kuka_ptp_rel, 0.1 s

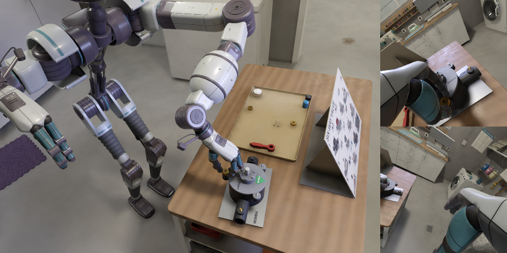R joints 103 94 -42 126 -88 87 -146, 495 -455 1293, 0 0 -100, 100 0 0, 119, tips 21 -14 152, 30 130 154, 6 130 155. L joints 119 20 -110 104 53 -83 112, 720 -49 921, 0 1 -100, -94 -33 0, 17, tips 22 -38 153, 34 -77 155, 9 -75 154. Torso joints 464. Base. Camera 1124 -569 1795, -52 49 -69, 76 64 -12

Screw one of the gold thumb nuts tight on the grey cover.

R: PTP_REL {A1 -0.10, A2 0.10, A3 -0.14, A4 0.09, A5 -0.03, A6 -0.17, A7 0.01}
L: PTP_REL {A1 0.58, A2 2.11, A3 -0.97, A4 0.84, A5 -0.93, A6 7.67, A7 -8.91}
L: GRIP(1.3)
L: SET_thumb({thumb_x 0.0, thumb_y -1.2, thumb_z 0.0})
L: SET_middle({middle_x -1.0, middle_y 1.1, middle_z -0.8})
SET_torso({t1 1.0})
